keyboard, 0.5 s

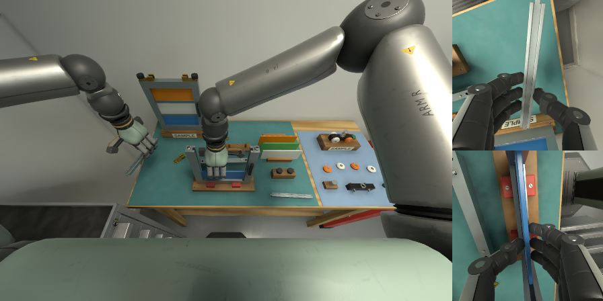R -32 529 269, 0 99 -11, 0 -11 -99, 6, tips 0 -13 145, 23 10 147, 0 10 146, -23 10 147. L -317 488 342, 1 100 0, -93 1 36, 10, tips 0 15 144, 23 -12 146, 0 -13 146, -23 -13 146. Base. Head 0 55. Camera 647, 0 82 57, 100 0 0

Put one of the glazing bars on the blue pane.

R> d6 r78 w3 z10 thumb 0 -3 0 index 0 4 0 middle 0 3 0 ring 0 4 0 L> d97 r95 s22 i1 e26 l1 x10
